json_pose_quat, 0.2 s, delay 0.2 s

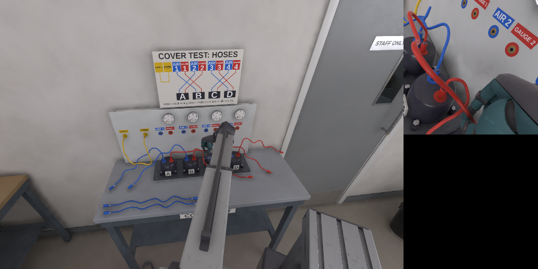R 329 -672 980, 5 12 -99, 93 -36 0, 0, tips 16 44 120, 20 53 118, 6 37 87, -9 32 78, -19 32 71. Base. Head -64 35. Camera -9 89 1696, 35 -74 -58, -90 -43 0
{"arm": {"position": [0.329, -0.672, 0.980], "rotation": [0.038, -0.824, -0.562, -0.055], "gripper": 0.000, "thumb": [0.016, 0.044, 0.120], "index": [0.020, 0.053, 0.118], "middle": [0.006, 0.037, 0.087], "ring": [-0.009, 0.032, 0.078], "little": [-0.019, 0.032, 0.071]}, "base": [0.000, 0.000, 0.000], "head": [-1.123, 0.615]}

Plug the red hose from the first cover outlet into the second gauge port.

{"arm": {"position": [0.330, -0.665, 1.021], "rotation": [0.037, -0.832, -0.550, -0.056], "thumb": [0.020, 0.058, 0.113], "index": [0.021, 0.040, 0.112], "middle": [0.007, 0.036, 0.087], "ring": [-0.009, 0.031, 0.077], "little": [-0.018, 0.032, 0.071]}}
